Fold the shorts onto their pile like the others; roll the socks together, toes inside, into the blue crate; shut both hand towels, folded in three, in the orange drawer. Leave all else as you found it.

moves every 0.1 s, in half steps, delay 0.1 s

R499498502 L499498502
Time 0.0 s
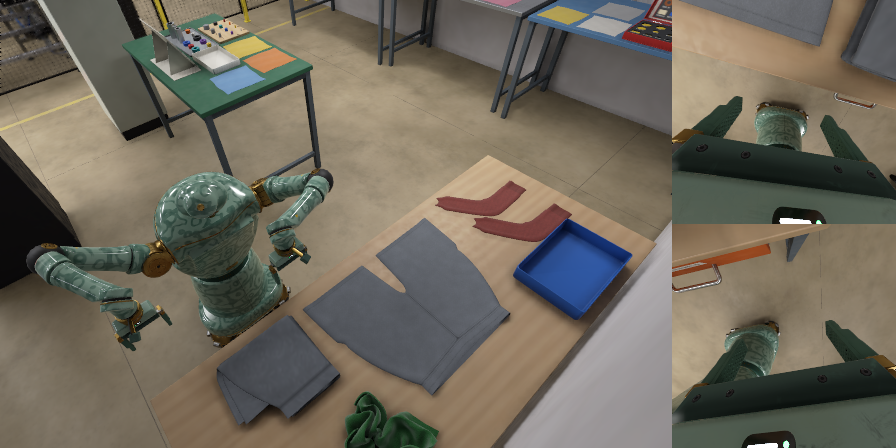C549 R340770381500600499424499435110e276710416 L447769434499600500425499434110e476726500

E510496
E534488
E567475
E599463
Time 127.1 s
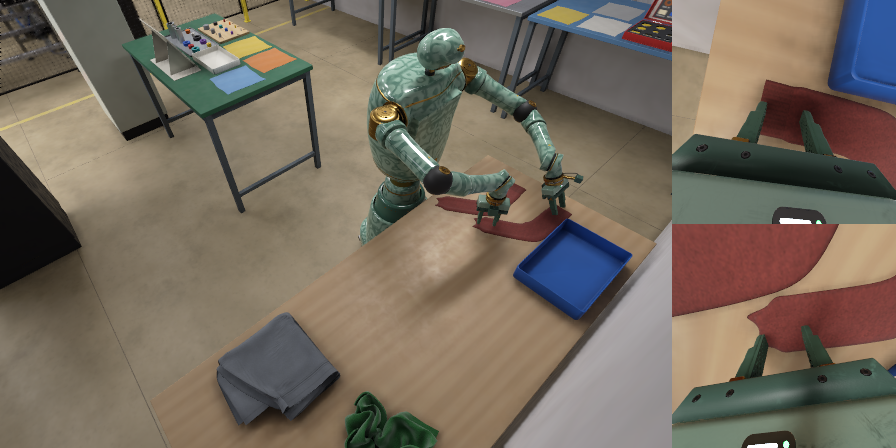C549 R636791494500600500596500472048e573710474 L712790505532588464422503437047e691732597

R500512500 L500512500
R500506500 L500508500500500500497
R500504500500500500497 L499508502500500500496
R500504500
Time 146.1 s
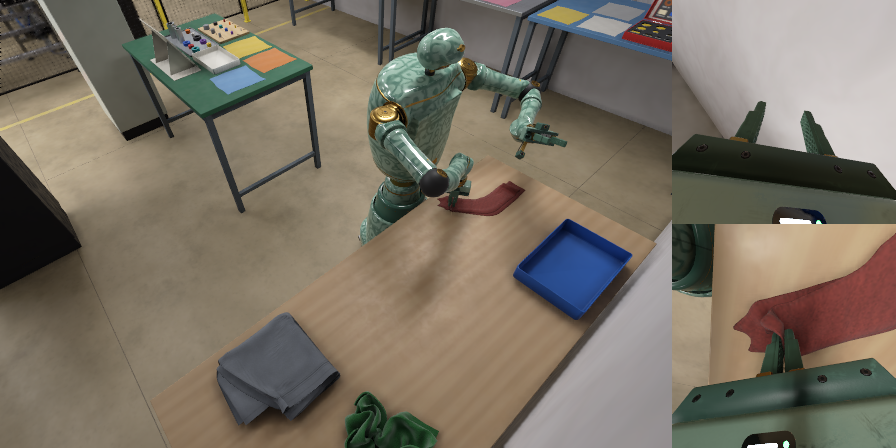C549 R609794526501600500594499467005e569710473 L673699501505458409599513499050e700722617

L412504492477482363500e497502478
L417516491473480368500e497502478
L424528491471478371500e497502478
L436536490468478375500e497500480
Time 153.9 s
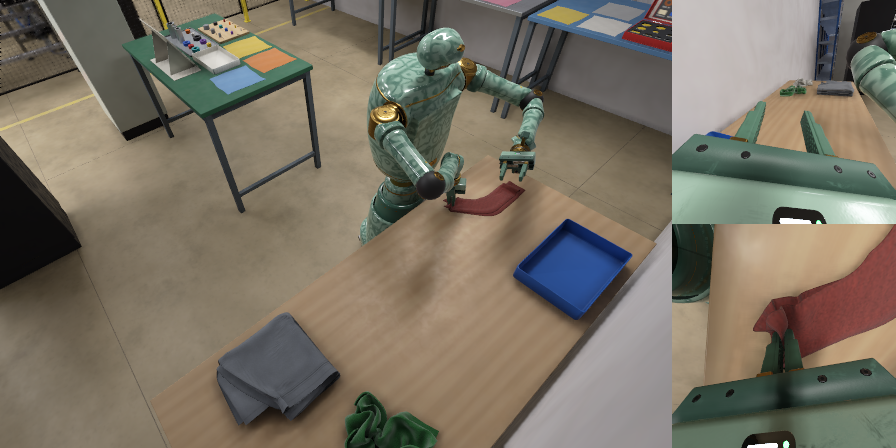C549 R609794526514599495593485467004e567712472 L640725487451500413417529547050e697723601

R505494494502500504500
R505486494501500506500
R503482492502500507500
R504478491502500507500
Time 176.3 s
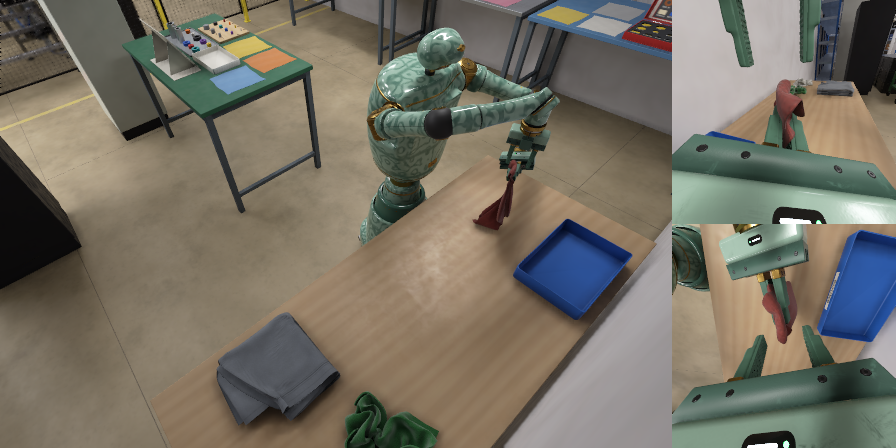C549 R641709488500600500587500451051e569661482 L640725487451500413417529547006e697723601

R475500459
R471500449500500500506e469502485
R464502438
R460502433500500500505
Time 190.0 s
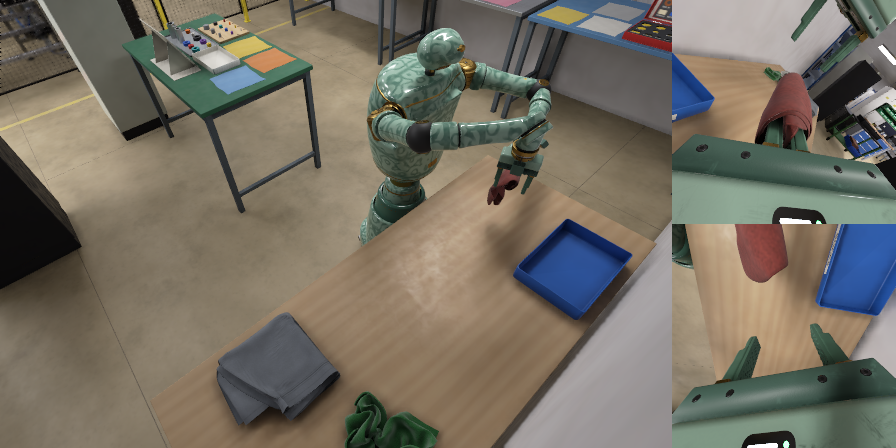C549 R625710461499600500587501451071e556666474 L640726487449512415422453541005e699710599

L499500502517496520500
L499500502521496525500
L499498502519496529500
L500498500519496529500
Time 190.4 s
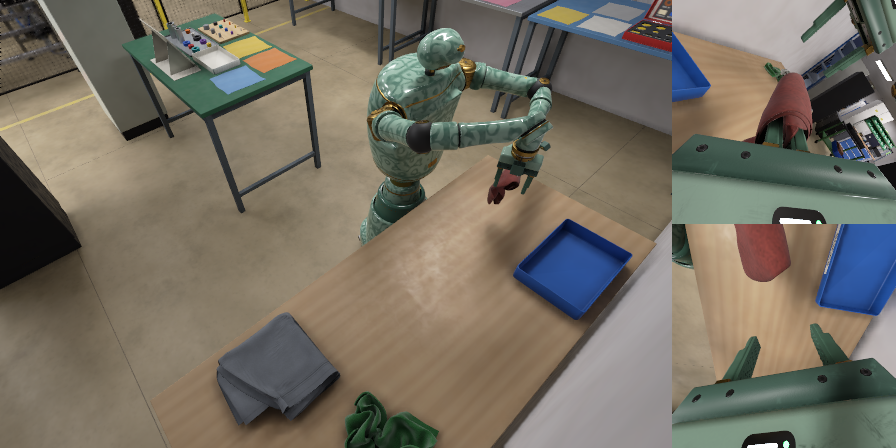C549 R625710461499600500587501451071e556666474 L640726487449514415429437532005e699709598

L500500500519496529500
L499500502520496527500
L499500502520494527500
L499498502517494527500
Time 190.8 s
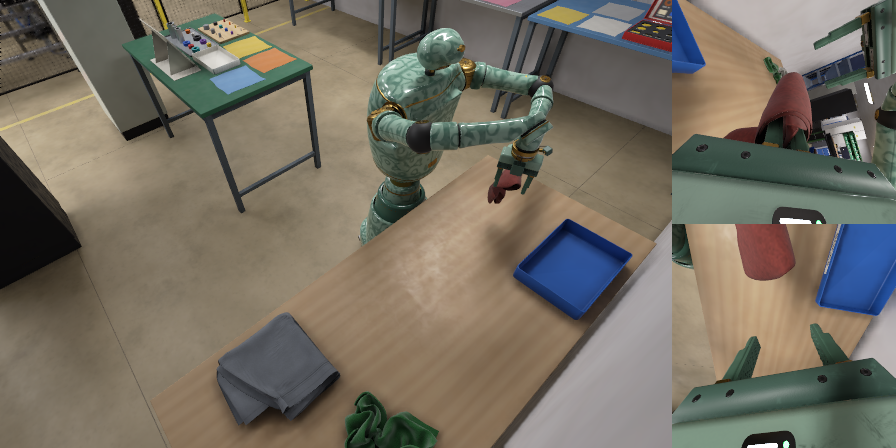C549 R625710461499600500587501451071e556666474 L640726487448516416443420520005e699706598

L499500502517496527500
L499498502519496529500
L499498502520494527500
L499500502520494527500
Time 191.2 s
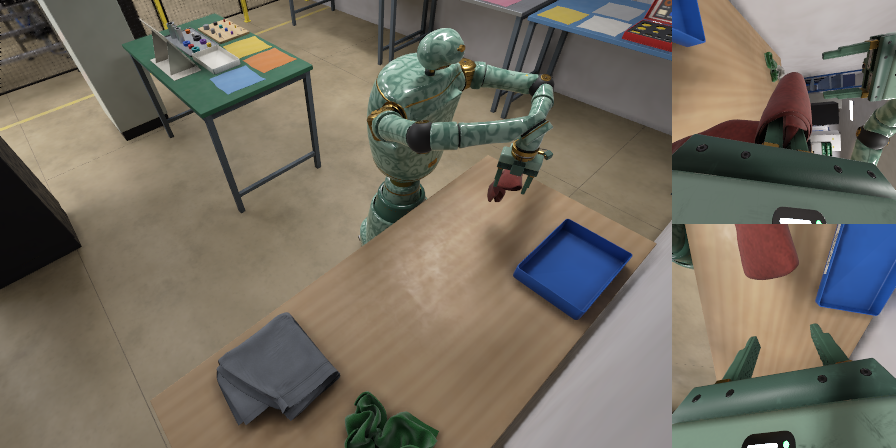C549 R625710461500600500587501451071e556666474 L640726487448516416461408507005e700705598

L499500502519494529500e502486497
L500500500517494527500
L500500500518494526500e500486497
L499500502520494527500
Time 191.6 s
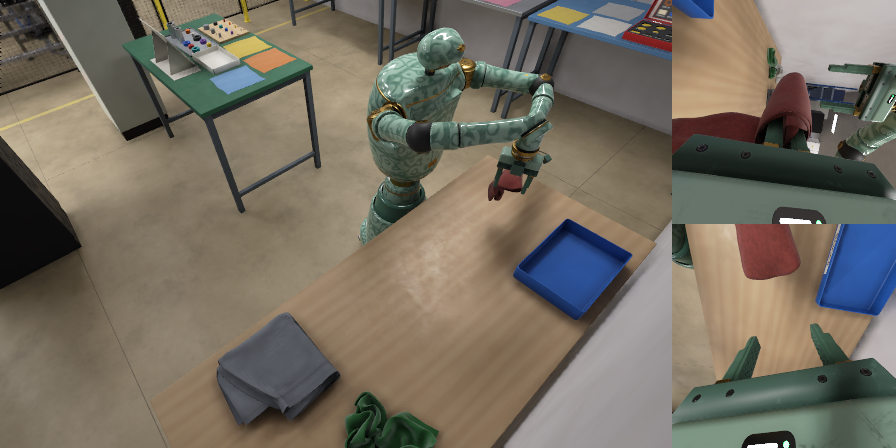C549 R625710461499600500587501451071e556666474 L640727487448517416480402492005e699704598

L499498502519494529500e499480494
L499500502519494529500e499472494
L499498502520494527500
L499498502520494527500e498478493
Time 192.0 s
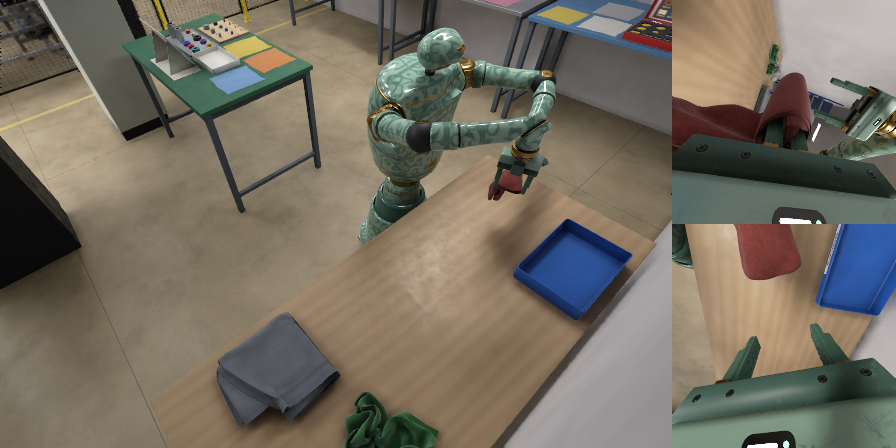C549 R625710461499600500587501451071e556666474 L640726487448518417502403478005e699700597

L499500502520494527500
L500498500518494526500e498482496
L499498502517494527500
L499498502519494529500e498484496
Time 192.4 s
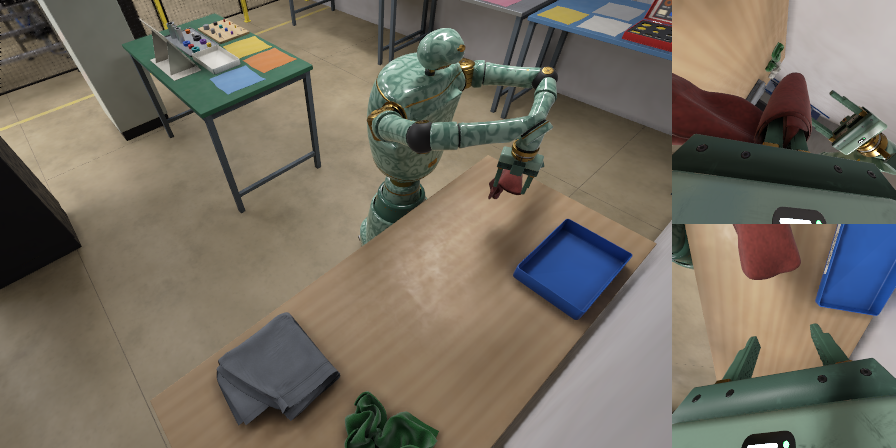C549 R625710461499600500587501451071e556666474 L640726487448520417522409465005e699696596

L499500502520494527500
L500500500520494527500
L499500502520492527500
L499498502520492527500e498490499
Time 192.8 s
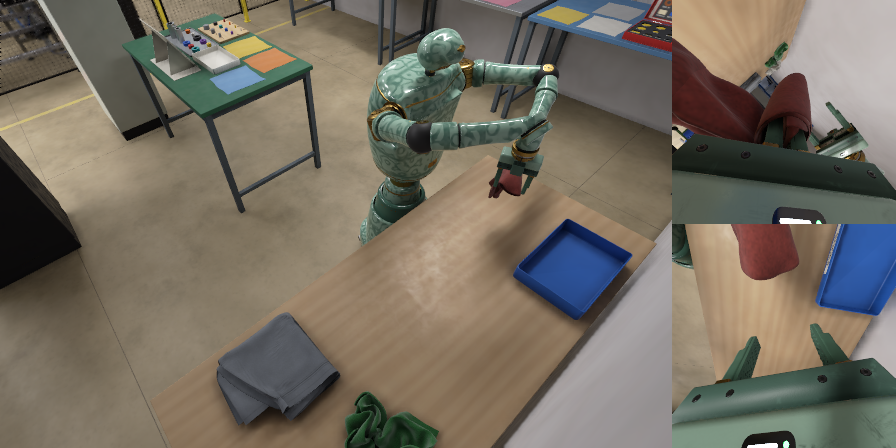C549 R625710461499600500587501451071e556666474 L640727487448521417541421454005e698693595

L499500502519492529500
L500500500517494527500e496484495
L500500500518494526500
L499498502520492527500e493476492
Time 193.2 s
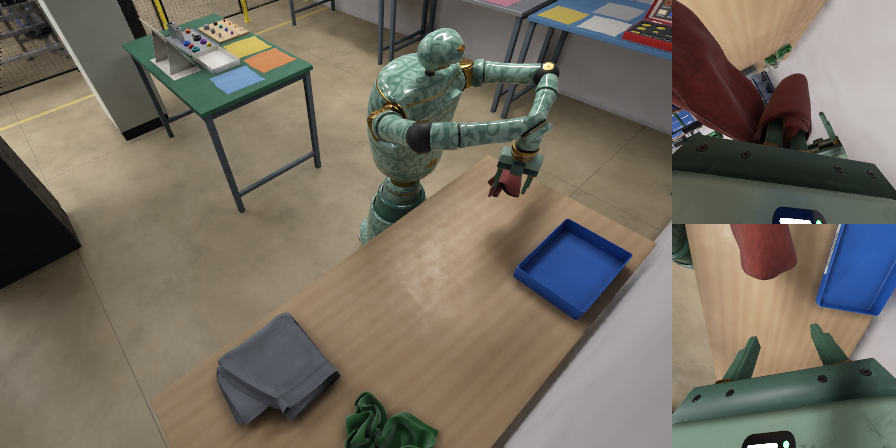C549 R625710461499600500587501451071e556666474 L640727487448521418558439447005e698691594

L499498502520492527500
L499498502520492527500
L499502502519492529500
L500500500519492529500
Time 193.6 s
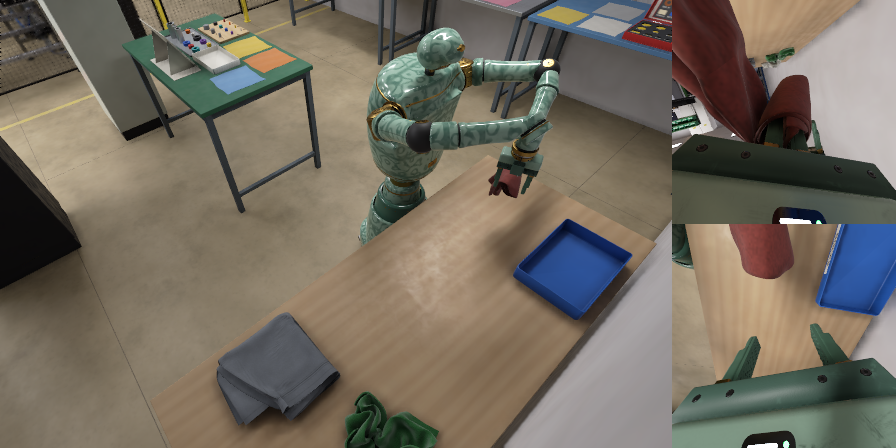C549 R625710461499600500587501451071e556666474 L640727487448523418572460443005e697687593

L500498500519492529500
L499496502515494523500e493482492
L496500499511494518500
L492500494511494516500e517578515
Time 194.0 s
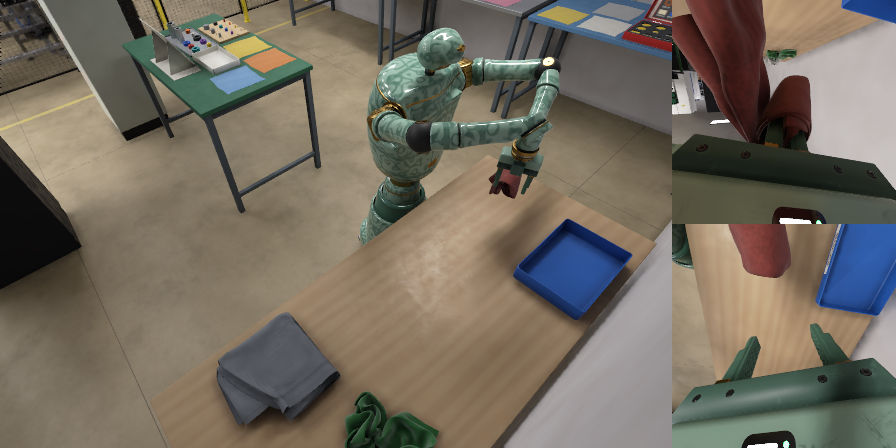C549 R625710461499600500587501451071e556666474 L640727487448523418581482444005e696685592

L500498500511496518500e523628532
L511498508512494524500
L501496508516494529500
L496498502519492529500
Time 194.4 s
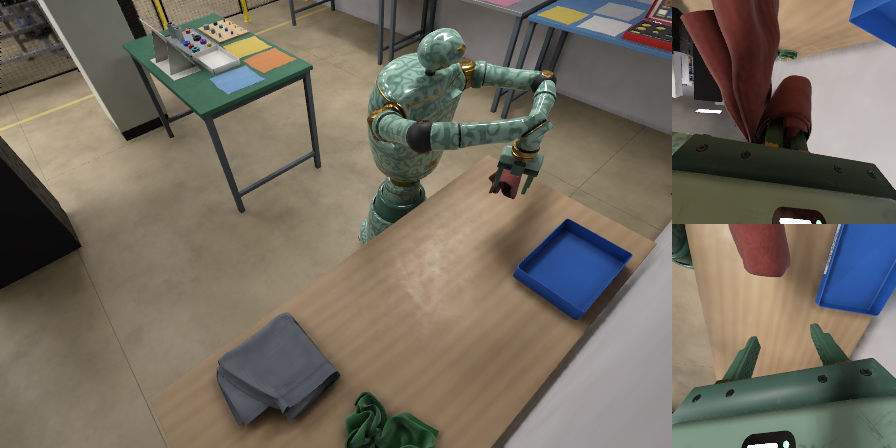C549 R626710461499600500587501451071e556666474 L640727487448522418584500446005e699700596

L497500500519492529500
L500500500520492530500
L502500501519492531500
L499498502519492529500
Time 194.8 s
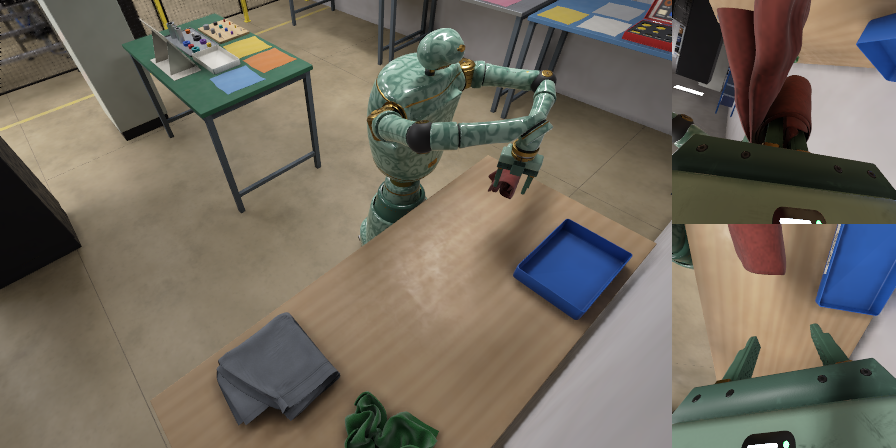C549 R626710461499600500587501451071e556666474 L640727487447523418584526453005e699700596

L499498502519492529500
L499498502519492529500
L500500500519492529500
L500498500519492529500
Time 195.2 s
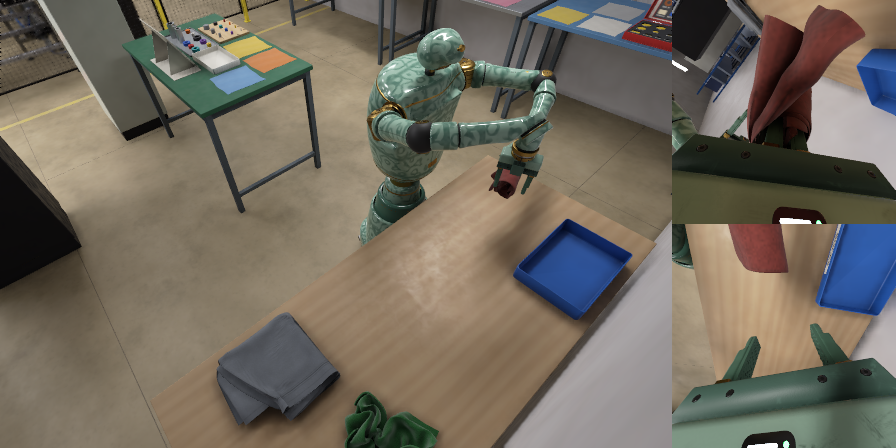C549 R625710461500600500587501451071e556666474 L640727487447523418579549463005e699700596

L499498502519492531500
L499500502517492530500
L499500502519492529500
L499498502519492529500
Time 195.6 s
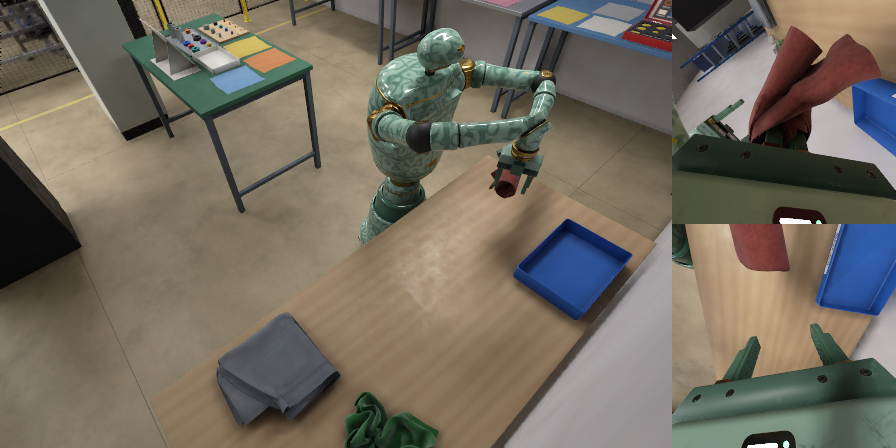C549 R625710461499600500587501451071e556666474 L640727487447522418567570476005e699700597

L499498502517492525500
L500498500509496514500
hold
hold
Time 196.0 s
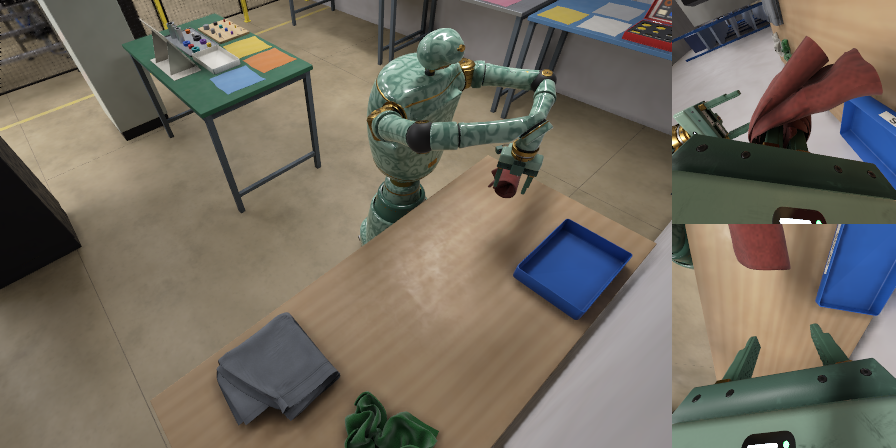C549 R625710461500600500587501451071e556666474 L640727487447522418557581485005e699699596

L499500502
hold
hold
hold
hold
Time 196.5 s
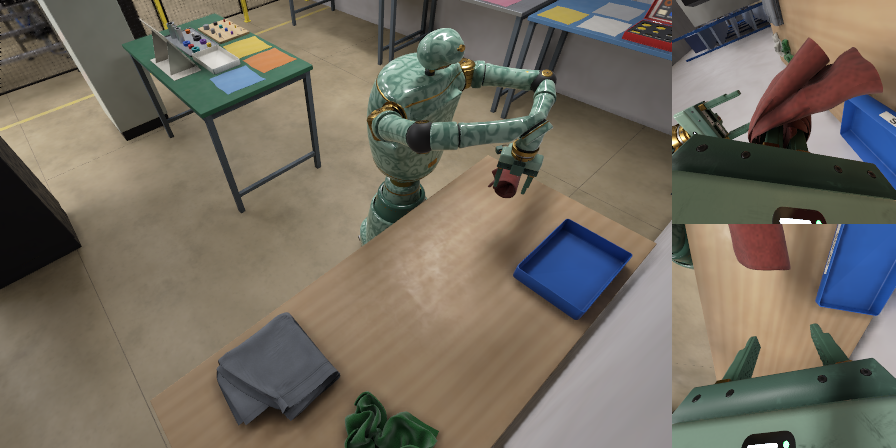C549 R625710461499600500587501451071e556666474 L640727487447522418557581485005e699699596

hold
hold
hold
R496502509499502494500
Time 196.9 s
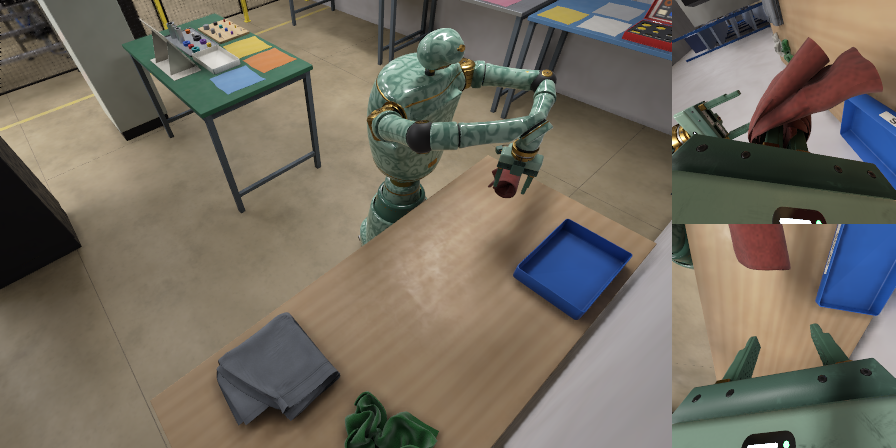C549 R625710461499600500587501451071e556666474 L640727487447522418557581485005e699699596

R491504518499502492505
R486508529498502486500
R483510540499504482508
R482512549499504477500
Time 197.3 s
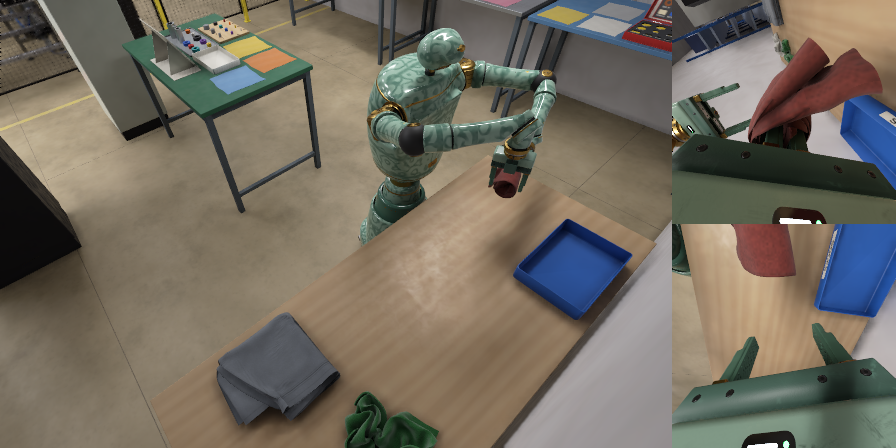C549 R624712466508600499586493449081e550667472 L640727487447522418557581485005e699699596

R485514551499504474505
R489514549499506474500
R493512547499506474505
R499510542499504474500
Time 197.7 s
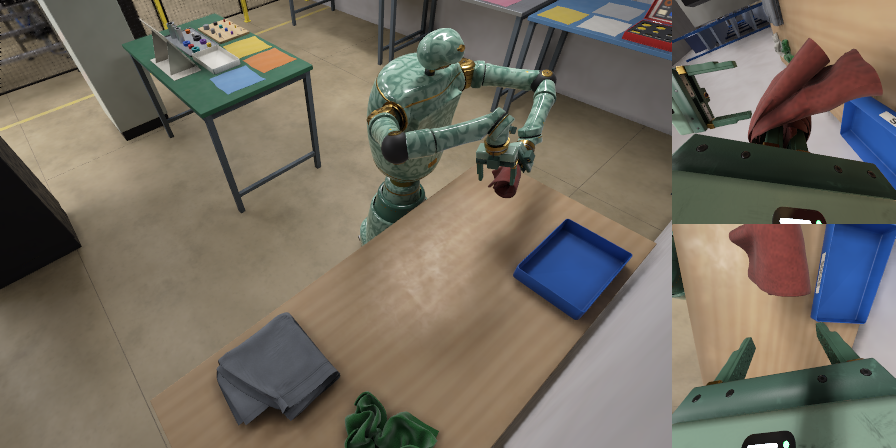C549 R621714476526596496581476446091e537670469 L640727487447522418557581485005e699699596

R505510536499504474505
R510510530499504474500
R515510526498504476500
R522508521494506478500e496504499
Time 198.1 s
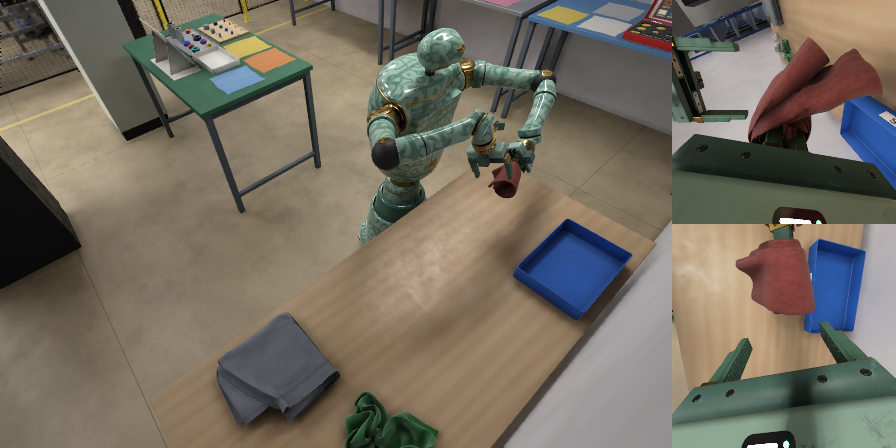C549 R622717483544590494573460444096e530675468 L640727487447522418557581485005e699699596

R529506519490506480500e508502499
R531504518489504482500e517504497
R533506517489504482500e520504497
R531506515489504482500
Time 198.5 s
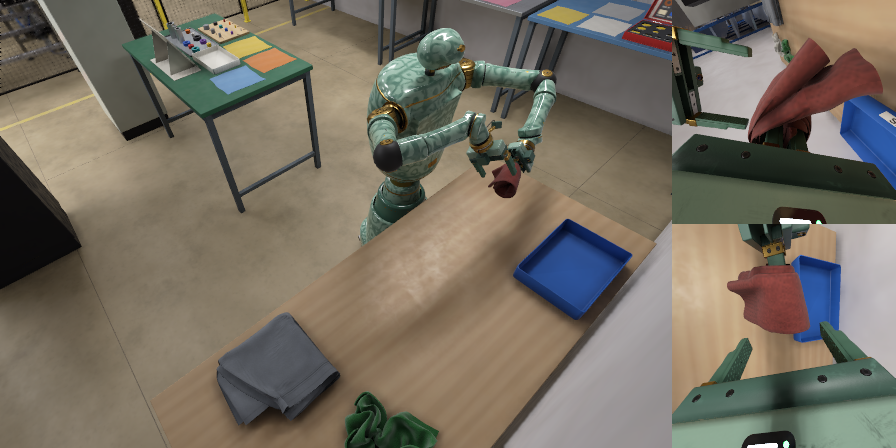C549 R629718487556582485564447444096e531676468 L640727487447522418557581485005e699699596

R528508513490504483500
R526510509494502488500
R521514505
R519516501
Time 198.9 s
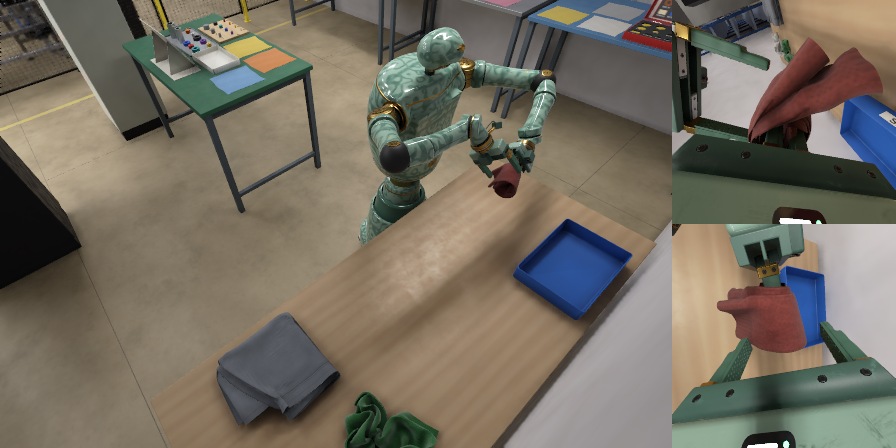C549 R635720489563575479556437446096e536677467 L640727487447522418557581485005e699699596

R520518500
R520522497
R521522495
R520524493
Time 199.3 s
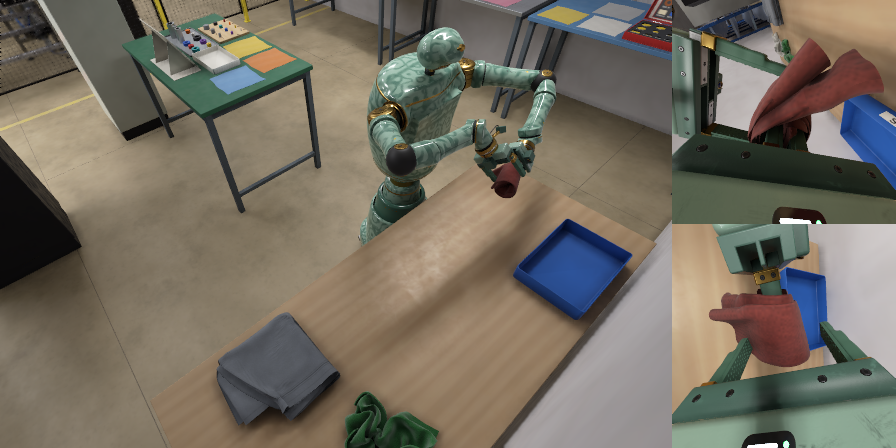C549 R639725489563575479556437446096e540680466 L640727487447522418557581485005e699699596

R519526491
R517526490
R516522489
R512518491
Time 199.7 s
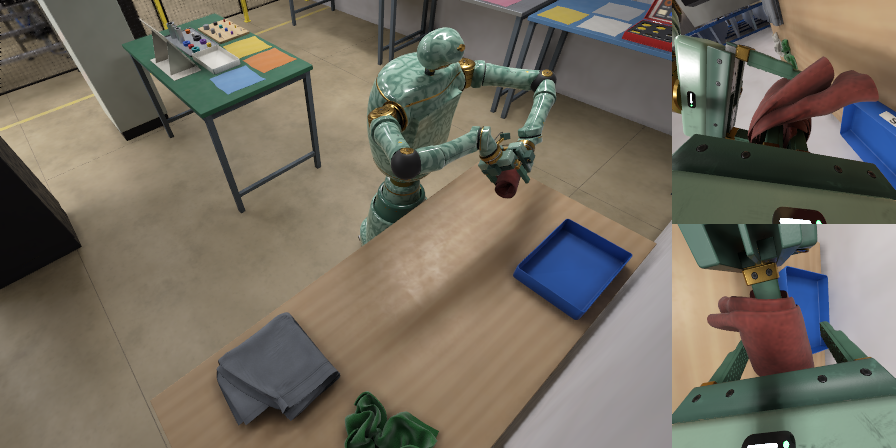C549 R644731487563575479556437446096e544683466 L640727487447522418557581485005e699699596

R506512495
R501506498
hold
R500498500
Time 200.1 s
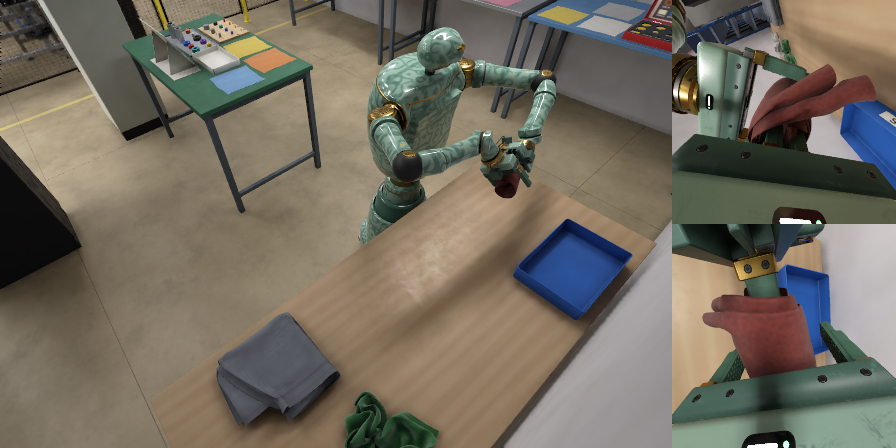C549 R645733485563575479556437446096e545685466 L640727487447522418557581485005e699699596

R500498500
hold
R499498502500500500492
hold
hold
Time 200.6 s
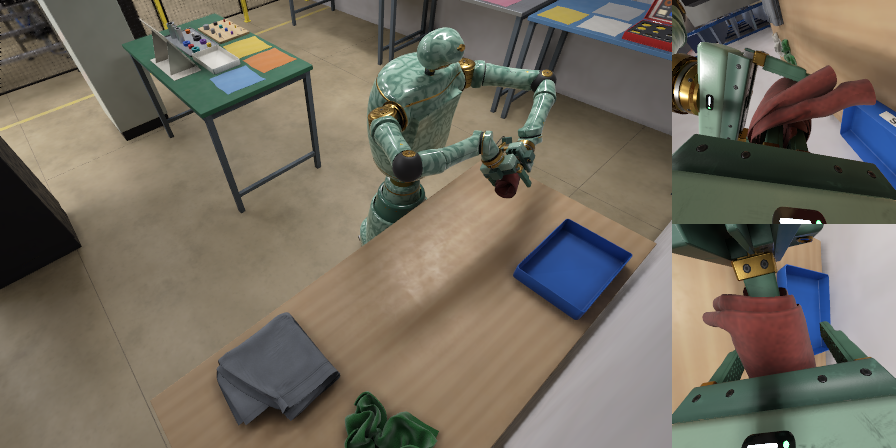C549 R645733485563575479556437446094e545685466 L640727487447522418557581485005e699699596

hold
R500500500500500500492
hold
hold
